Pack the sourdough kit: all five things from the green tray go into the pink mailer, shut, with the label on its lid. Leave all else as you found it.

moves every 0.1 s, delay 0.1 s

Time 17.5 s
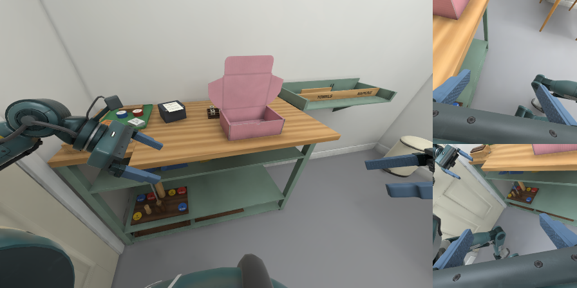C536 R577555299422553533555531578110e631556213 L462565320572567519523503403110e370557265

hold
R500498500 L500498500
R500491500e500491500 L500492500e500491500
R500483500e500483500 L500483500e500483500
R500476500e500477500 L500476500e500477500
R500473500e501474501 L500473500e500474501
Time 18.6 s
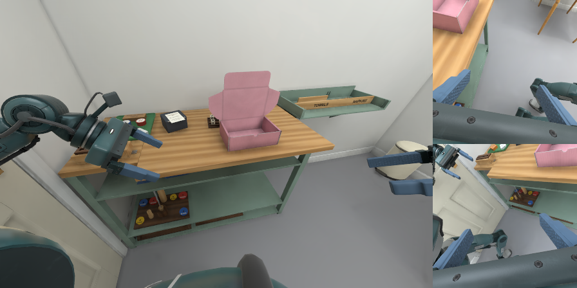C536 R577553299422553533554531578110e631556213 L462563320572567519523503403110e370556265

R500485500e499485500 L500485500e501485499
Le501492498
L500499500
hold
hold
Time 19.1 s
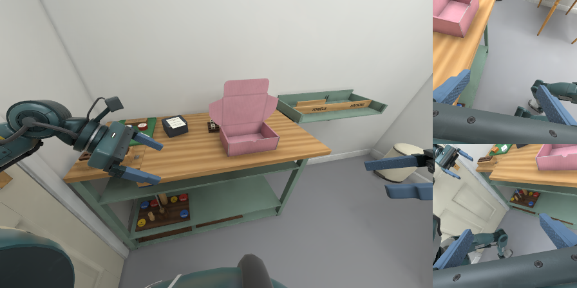C536 R577556299422553533554531578110e631557213 L462566320572567519523503403110e370557265

hold
hold
B505501500
B514503499
R500500502 B526505499
B536507498
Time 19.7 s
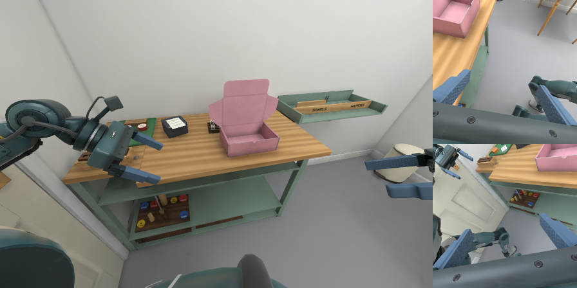C536 R577555299422553534555531578110e631557214 L462565320572567519523503403110e370557265

B546509498
B554511498
B560512498
B563513497
B565513497
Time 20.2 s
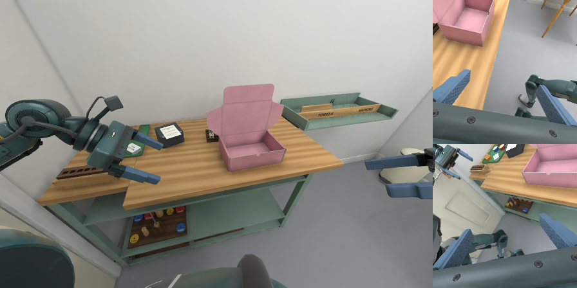C536 R577555299422553534555531578110e631557213 L462566320572567519523503403110e370557264

B567514497
B565513497
B562512497
B556511497
B550510498
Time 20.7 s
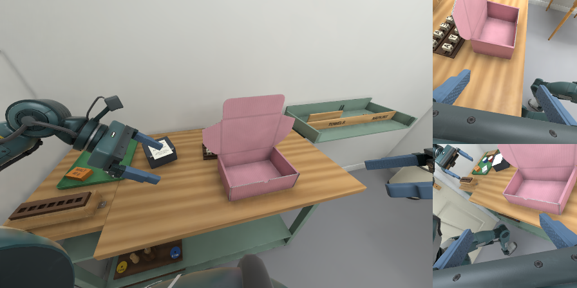C536 R577555299422553533555531578110e631556213 L462566320572567519523503403110e370557264

B542509498
B531506499
B520504499
B509502500
hold
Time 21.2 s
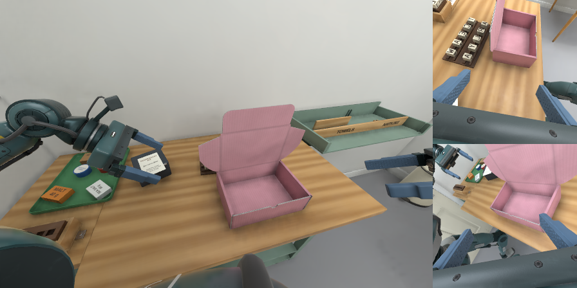C537 R577555299422553533554531578110e631556213 L462566320572567519523503403110e370556264

hold
hold
hold
hold
R509508500503503499460 L494501507500496499460
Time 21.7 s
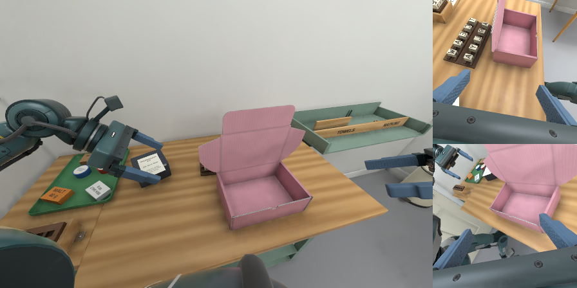C536 R577555299422553533555531578110e631556213 L462565320572567519523503403110e370557265

R519516499505506497460 L486503515500491497460
R527523498504510494460 L479504523500487495460
R530525499503513490460 L474506528499484494500
R529524499500515488460 L471506531499482494500
R526522499498515487460 L470506531500481494500
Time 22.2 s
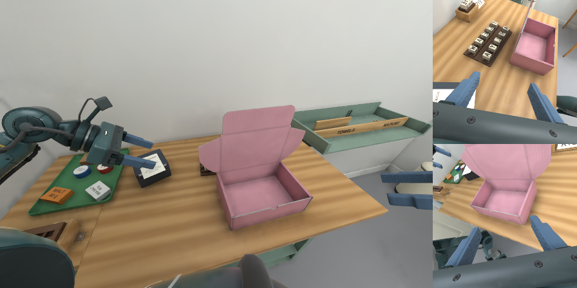C536 R588564299432557547567521571081e626570208 L454567329572563531539500408080e372567261

R522519499496514486460 L471506530500481494500
R520516498495514487500 L472506529499481494500
R518514498495513487500 L472506528499481494500
R516513498495512488500 L472505527499481495500
R512509499496509491500 L472505526498481495500
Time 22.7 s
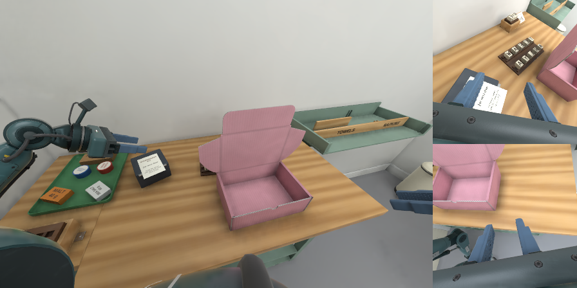C536 R600574298464574557587505548033e624572202 L437571346562555556570492430067e375576256

R509506499497507494500 L473506525498481495500
R505504500 L474506523498481495500e499498498
L474506522497481496500e498496500
L475505521497481496500
L475505520497480496500
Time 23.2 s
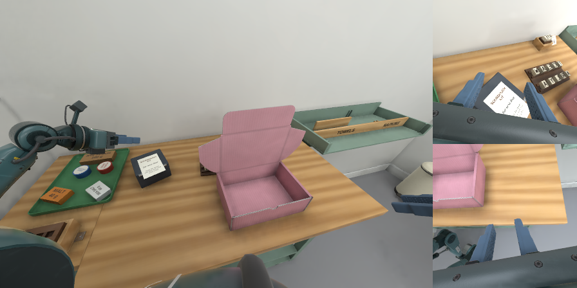C536 R604577297475579556591500541032e624571201 L423574359544554572589483458067e375576255

L476505519497480496500
L476505518496481496500
L477505516496482496500
L477505515496481496500
L478505514496481496500
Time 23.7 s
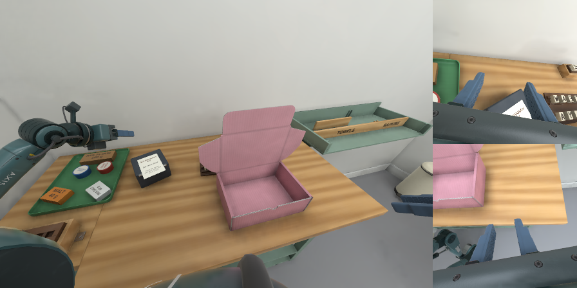C536 R604577297475579556591500541032e624571201 L412577367523556580596475489067e374574258

L479505512495481496500
L480505511495481496500
L480505510495481497500
L481505509494481497500
L482505508494481497500
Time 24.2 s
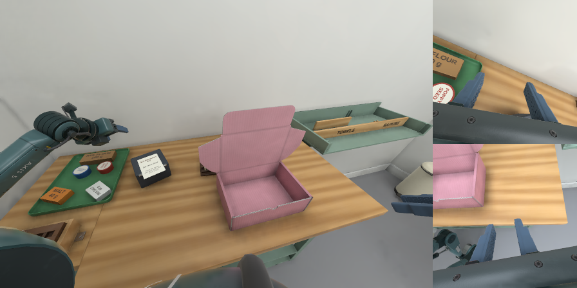C536 R604577297475579556591500541032e624571201 L400580374499562579592469525067e374571265

L483505507494482496500
L483505506493482496500
L484505505493482497500
L485504504493482497500
L486504503493482497500
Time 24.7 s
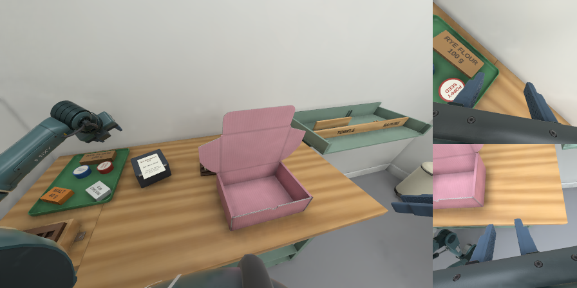C536 R604577297475579556591500541032e624571201 L390582378476572565573470561067e377569275

L485504502493482497500
L486504502493482497500
L487504502493482497500
L488504502493482497500e510490522
L487504502492482496500e506483519
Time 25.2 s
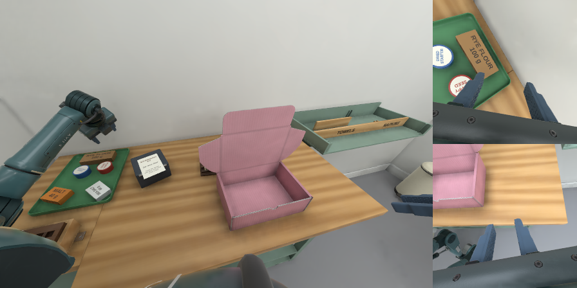C536 R604577297475579556591500541032e624571201 L383584379462581544547476585067e384570287

L486503501493482497500e506482518
L488505501493482497500e509484519
L488505501493482497500e510484518
L487505501493482496500e512483520
L486505501493482496500e513482518
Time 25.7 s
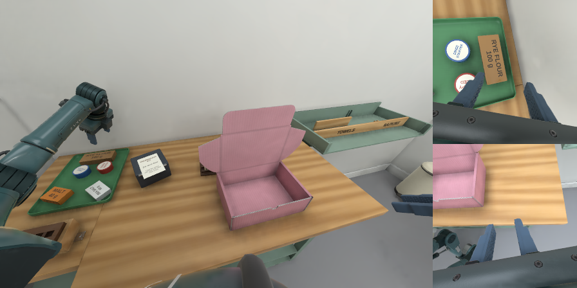C536 R604576297475579556591500541032e624570202 L376586379456588519515486598067e389561297

L485507501493483497500e515481520
L483508501493483497500e520483521
L482510500494484497500e521482521
L483512498496489498500e515487514
L484512497498494499500e508493508
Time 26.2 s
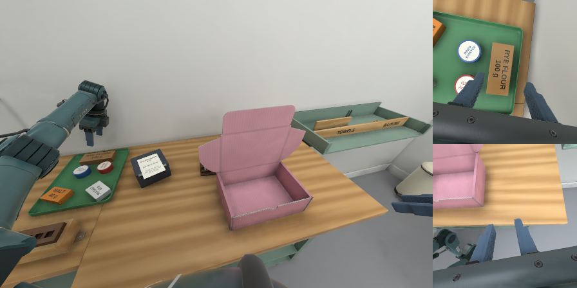C536 R604577297475579556591500541032e624571201 L368591380459591495483499599067e398552308

L489509498
hold
R500499500
hold
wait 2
L497509498500499500503
